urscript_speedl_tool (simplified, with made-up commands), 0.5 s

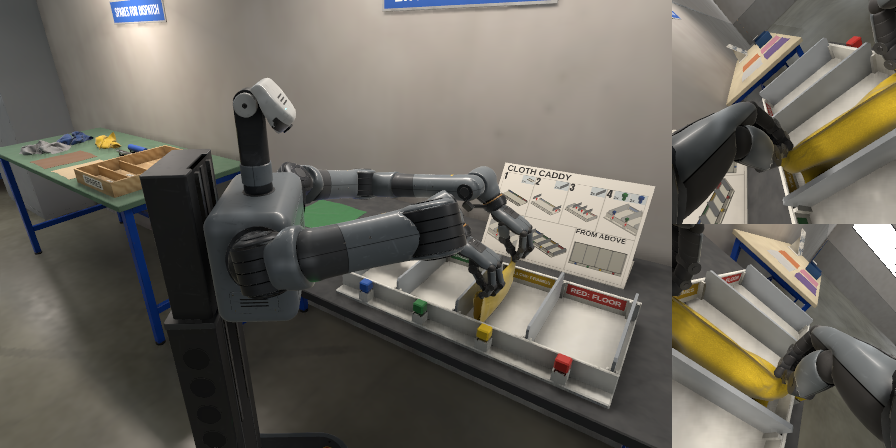R 336 609 903, 4 100 -4, 79 -6 -62, 0, tips 14 53 117, 24 52 123, 6 62 123, -13 55 121. L 459 607 1052, 5 100 -4, -77 7 63, 0, tips 16 -54 118, 24 -57 124, 6 -59 122, -13 -55 121. Base. Camera 728, -2 43 90, 100 4 0

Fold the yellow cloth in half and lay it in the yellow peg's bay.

right: speedl(in_tool([0.001, 0.004, 0.004, -0.02, -0.01, 0.00]), a=5)
right: rq_move(255)
right: set_thumb([0.000, 0.000, 0.000])
right: set_index([0.000, 0.000, 0.000])
right: set_middle([0.000, 0.000, 0.000])
right: set_ring([0.000, 0.000, 0.000])
left: speedl(in_tool([-0.001, -0.005, 0.005, 0.01, 0.00, 0.00]), a=5)
left: rq_move(255)
left: set_thumb([0.000, 0.000, 0.000])
left: set_index([0.000, 0.000, 0.000])
left: set_middle([0.000, 0.000, 0.000])
left: set_ring([0.000, 0.000, 0.000])
set_base([0.000, 0.000, 0.000])
